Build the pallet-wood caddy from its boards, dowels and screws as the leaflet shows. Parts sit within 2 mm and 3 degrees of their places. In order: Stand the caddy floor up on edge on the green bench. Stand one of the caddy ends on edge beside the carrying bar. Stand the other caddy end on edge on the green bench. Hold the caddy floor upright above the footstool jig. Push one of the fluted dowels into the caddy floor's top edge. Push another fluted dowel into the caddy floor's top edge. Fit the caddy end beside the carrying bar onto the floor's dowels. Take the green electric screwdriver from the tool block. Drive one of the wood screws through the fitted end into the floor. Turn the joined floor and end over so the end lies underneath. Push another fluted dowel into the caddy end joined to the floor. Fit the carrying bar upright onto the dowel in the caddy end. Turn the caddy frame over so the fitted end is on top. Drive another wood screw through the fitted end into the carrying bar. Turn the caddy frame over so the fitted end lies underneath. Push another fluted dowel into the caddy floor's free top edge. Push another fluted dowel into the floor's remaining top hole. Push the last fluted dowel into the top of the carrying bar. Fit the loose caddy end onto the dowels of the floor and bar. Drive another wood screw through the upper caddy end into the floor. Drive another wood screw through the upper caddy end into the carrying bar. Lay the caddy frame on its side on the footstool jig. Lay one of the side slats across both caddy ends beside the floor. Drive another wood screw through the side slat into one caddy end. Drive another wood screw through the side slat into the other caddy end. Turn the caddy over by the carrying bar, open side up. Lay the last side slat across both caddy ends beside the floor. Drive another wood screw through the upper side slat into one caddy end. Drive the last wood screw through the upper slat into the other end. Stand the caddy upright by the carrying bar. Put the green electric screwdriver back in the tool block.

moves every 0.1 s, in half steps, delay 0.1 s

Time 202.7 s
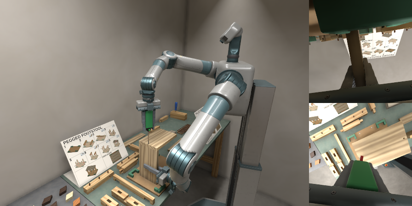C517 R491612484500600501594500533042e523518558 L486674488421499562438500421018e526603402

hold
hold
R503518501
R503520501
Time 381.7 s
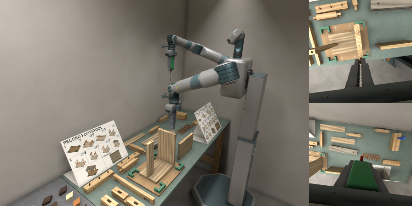C517 R538548655499600500562501578042e607501702 L530626517500600500560500580006e586525461

hold
hold
hold
R506498501 L502498503
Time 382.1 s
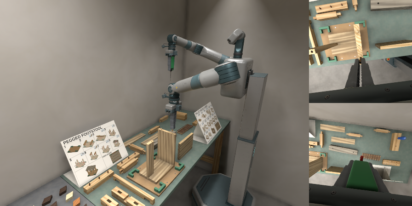C517 R538548655499600500562501578042e607501702 L530626517500600500560500580006e586525461

R507496502
hold
hold
hold
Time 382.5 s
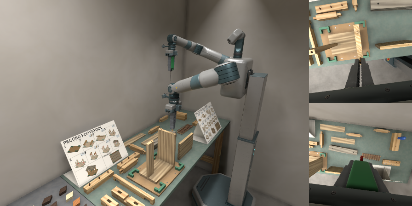C517 R538548655499600500562501578042e608501702 L530626517500600500560501580006e585526461

hold
L503502500
L504506499
L506510501
L506514501
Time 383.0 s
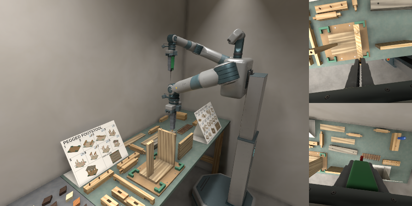C517 R538548655499600500562501578042e608501702 L530627517500600500560500580006e585526461

L504516502
L503516500
L503516500
L504514499
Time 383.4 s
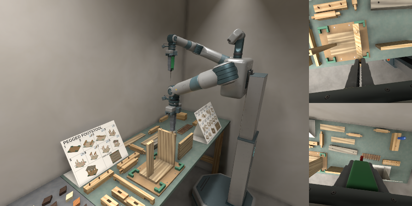C517 R538548655499600500562501578042e608501702 L530630517500600500560500580006e584526461

L504512502
L504512502
hold
hold
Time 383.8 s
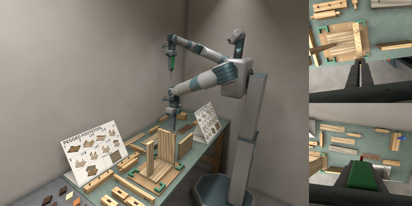C517 R538548655499600500562501578042e607501702 L530631517499600500560501580006e583526462

L503506500
hold
hold
L503502500500500500510
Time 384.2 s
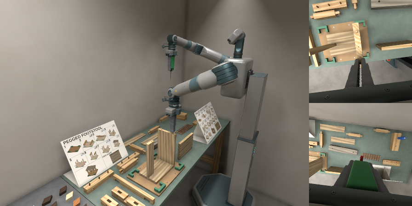C517 R538548656499600500562501578042e607501702 L530632517500600500560501580006e583526462

L503498500e499512498
L503494500e500508500
L503488500
L504482502
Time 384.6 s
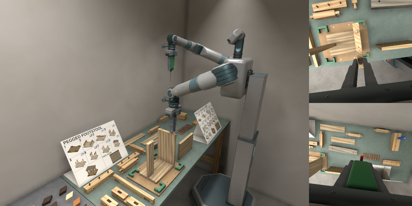C517 R538548655499600500562500578042e608501702 L530632517500600500560501580016e583527462

L504474502
L504472502
L503476500
L502484499
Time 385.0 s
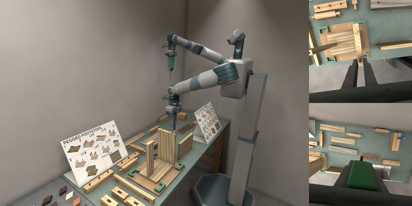C517 R538548656499600500562501578042e608501702 L530628518500600500560501580016e585526461

hold
hold
L504496502500500500484
hold
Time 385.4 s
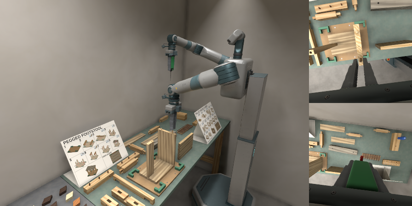C517 R538548655499600500562501578042e608501702 L530627517500600500560500580015e585526461

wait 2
L504498499
L504502499
L504506499
L503514500
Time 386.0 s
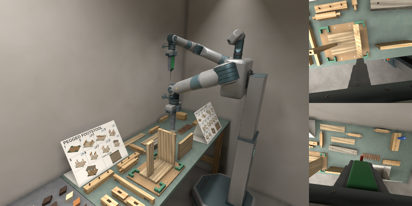C517 R538548655499600500562501578042e608501702 L530627518500600500560500580000e585526461

L503520500
L503524500
L503524500
R503498500 L503532500
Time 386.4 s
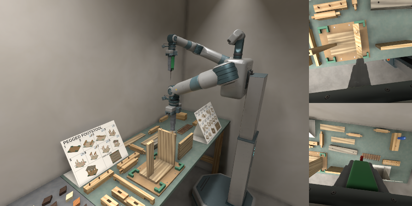C517 R538548656499600500562501578042e608501702 L530630517499600500560501580000e584526462

L503536500
L503540500502500499500
L503542500
L503542500
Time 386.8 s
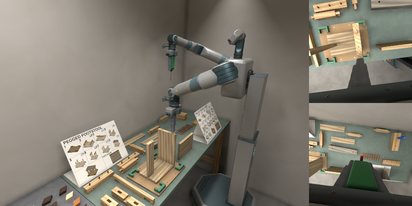C517 R539548656499600500562501578042e607502702 L530632518499600500560501580000e583527462

L503540500
hold
L502540499
hold
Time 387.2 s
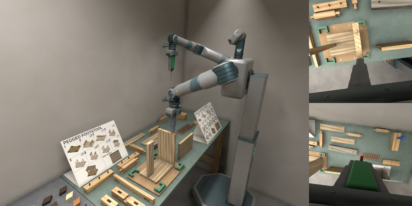C517 R539548656499600500562501578042e607502701 L531632518499600500560501580000e582527462

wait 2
L502532499
L502522499
L502498499e502506499
L503474500e512502493
L500454510502502499500
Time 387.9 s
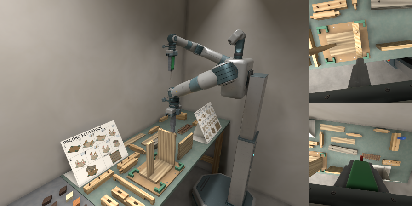C517 R538548656499600500562501578042e607502701 L530632518500600500560500580000e583527462

L497442525500506497500
L493460553498510494500
L486488579497514492500
L482514597497516490500
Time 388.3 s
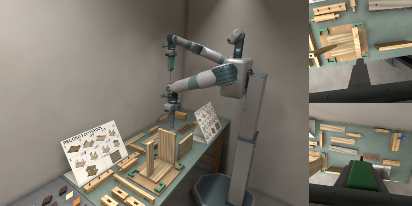C517 R539548655499600500562501578042e608501703 L529625523502600500563499578000e578529464

L484528606497516490500
L490534611497516490500
L501534616497516492500
L511532618497516492500
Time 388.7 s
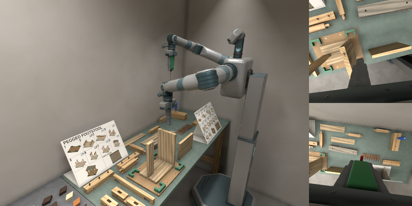C517 R538548656499600500562500578042e607501702 L525629539508600497569496572000e564536471

L516532619496514495500
L520534621496514495500
L522536620498514497500
L523536618498512497500
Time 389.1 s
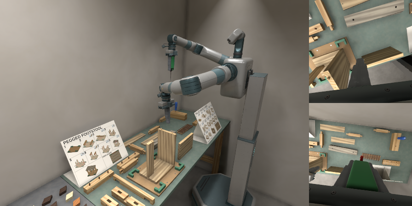C517 R538548656499600500562501578042e608501703 L527635559512599494575495566000e547547485

L528534618499512498500
L531534615499510498500e436554607
L535534614500510500520e443550610
L538532612500510500500
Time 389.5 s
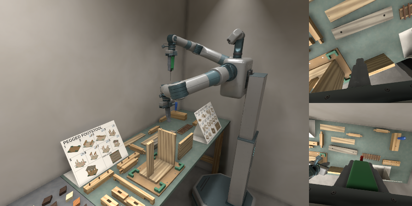C517 R538548656499600500562500578042e608501702 L531642580513599492580495560000e534558503

L541532612500510500500
L544534613500510500500
L547536613500510500500
L550536613500510503500
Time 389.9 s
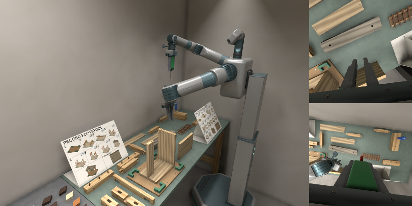C517 R538548656499600500562501578042e608501702 L537648600513599490583495555020e526567523

L552534614500508503500
L558534614501508502500e491544626
L561534612501508502500
L563534611502508503500
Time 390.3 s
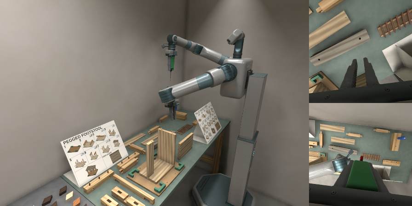C517 R538548656499600500562500578042e608501702 L545654619512599489586495550020e523576544

L567534610502508503500
L572534609502508503500
L573532608504508505500
L576530605504508505500
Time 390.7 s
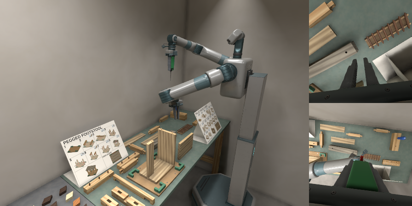C517 R538548656499600500562500578042e607501702 L556661639510599489589496546020e525583566

L580528603505508504500e538530615
L583528600505508504500
L586526598505508504500
L589524595506508505500
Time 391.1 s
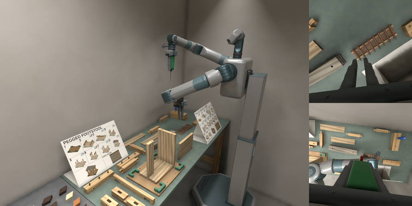C517 R538548656499600500562501578042e607501702 L571667659507599491591498541020e533591591

L592522593506508505500
L594520589508508504500
L597518587508506504500
L602516583508506504500e570516590
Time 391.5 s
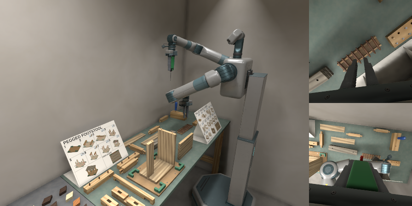C517 R538548656499600500562500578042e607501702 L585671674504600493593499537020e541595604

L604512579508506504500
L602512573508506504500
L594516566508506504500
L574530549508504504500
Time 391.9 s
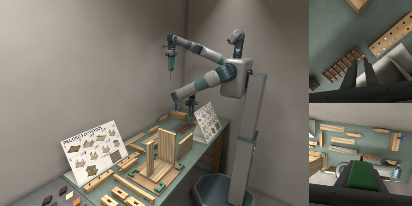C517 R538548656499600500562501578042e607501702 L602674688502600497594499534020e554597620

L552542531
L527544515
L512536506
L503522500
